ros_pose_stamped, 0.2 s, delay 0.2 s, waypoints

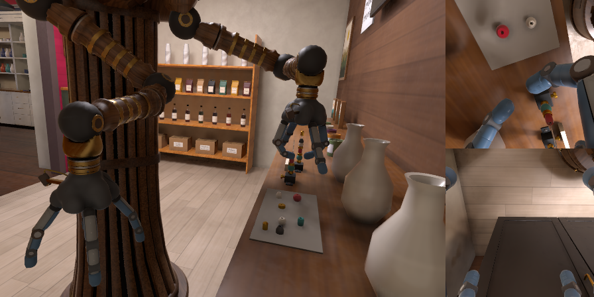R 572 -165 901, 0 0 -100, 0 100 0, 195, tips 0 -110 179, 109 0 179, 0 109 179, -109 0 179. L 611 410 1062, -1 0 -100, -35 -94 0, 29, tips 0 24 162, 141 0 162, 0 -24 162, -142 0 161. Base. Camera 1189 -190 1273, -84 49 -23, 49 87 5
right_pose: {position: {x: 0.5722, y: -0.1651, z: 0.9011}, orientation: {x: 0.000, y: -1.000, z: 0.001, w: 0.001}}
right_gripper: {position: 0.1954}
right_thumb: {thumb_x: 0.0000, thumb_y: -0.1096, thumb_z: 0.1789}
right_index: {index_x: 0.1094, index_y: 0.0000, index_z: 0.1790}
right_middle: {middle_x: 0.0000, middle_y: 0.1094, middle_z: 0.1790}
right_ring: {ring_x: -0.1094, ring_y: 0.0000, ring_z: 0.1790}
left_pose: {position: {x: 0.6110, y: 0.4103, z: 1.0622}, orientation: {x: -0.984, y: 0.179, z: 0.006, w: 0.000}}
left_gripper: {position: 0.0289}
left_thumb: {thumb_x: 0.0000, thumb_y: 0.0242, thumb_z: 0.1624}
left_index: {index_x: 0.1411, index_y: -0.0001, index_z: 0.1619}
left_middle: {middle_x: 0.0000, middle_y: -0.0243, middle_z: 0.1624}
left_ring: {ring_x: -0.1422, ring_y: 0.0000, ring_z: 0.1610}
base: {forward: 0.0000, left: 0.0000, turn_left: 0.000}

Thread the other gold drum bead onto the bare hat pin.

right_pose: {position: {x: 0.5720, y: -0.1653, z: 0.9015}, orientation: {x: 0.000, y: -1.000, z: 0.001, w: 0.001}}
left_pose: {position: {x: 0.6385, y: 0.3768, z: 1.0400}, orientation: {x: -0.980, y: 0.201, z: 0.002, w: 0.002}}
left_gripper: {position: 0.0294}
left_thumb: {thumb_x: 0.0000, thumb_y: 0.0243, thumb_z: 0.1625}
left_index: {index_x: 0.1437, index_y: -0.0001, index_z: 0.1593}
left_middle: {middle_x: 0.0000, middle_y: -0.0241, middle_z: 0.1618}
left_ring: {ring_x: -0.1472, ring_y: 0.0000, ring_z: 0.1570}
base: {forward: -0.0001, left: 0.0003, turn_left: 0.000}
